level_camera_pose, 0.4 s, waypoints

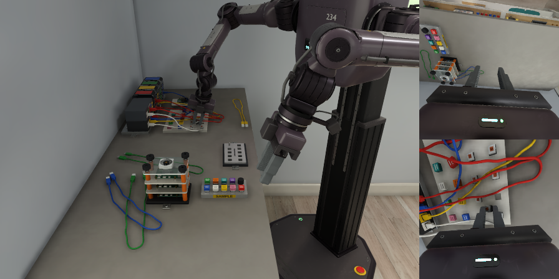R -71 606 1314, -23 95 23, 96 26 -10, 16. L 106 392 584, -38 93 0, 0 -1 -100, 40. Base. Camera 640, -1 47 88, 100 3 0
R482652579477595523596526490016 L527598396462593500500499400040 B500500500

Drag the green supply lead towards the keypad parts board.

R482653579477595523596526491027
